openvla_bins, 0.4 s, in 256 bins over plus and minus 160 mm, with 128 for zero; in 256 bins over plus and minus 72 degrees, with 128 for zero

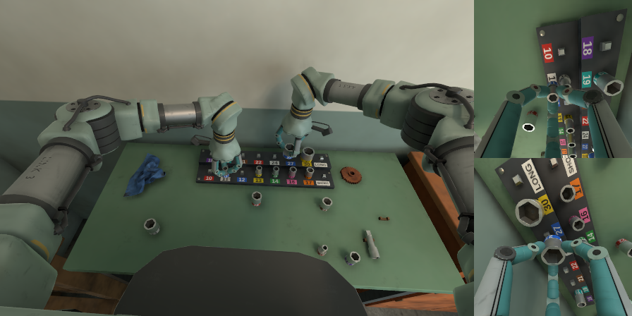R 183 -35 736, 0 63 77, -85 41 -33, 31, tips 0 -22 145, 20 11 145, -21 12 145. L -38 38 712, -1 65 76, -32 -72 61, 11, tips 0 14 145, 12 -7 145, -11 -6 144. Base. Camera 644, 0 -63 -78

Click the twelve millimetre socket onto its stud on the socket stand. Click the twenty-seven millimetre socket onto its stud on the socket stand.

133 128 132 128 128 129 28 128 128 128 128 128 128 128 128 128 156 123 137 128 131 132 31 128 127 127 128 130 127 129 129 127 128 128 128
